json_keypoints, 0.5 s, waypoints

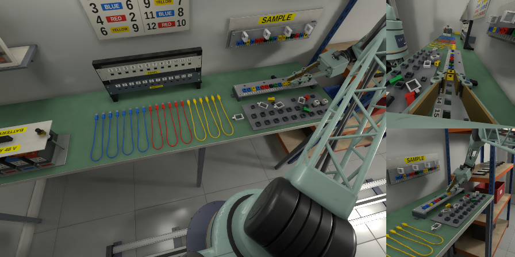R 665 -514 918, 0 92 -39, 100 0 0, 20. Base. Camera 49 195 1579, 53 -12 -84, -22 -98 0
{"arm": {"points": [665.6, -624.9, 964.0, 645.0, -514.2, 917.8, 685.4, -514.1, 917.7]}, "base": [0.0, 0.0, 0.000]}

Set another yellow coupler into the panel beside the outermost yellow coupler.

{"arm": {"points": [664.5, -624.9, 963.7, 636.1, -514.0, 918.0, 692.0, -514.0, 917.5]}, "base": [0.0, -0.1, 0.000]}
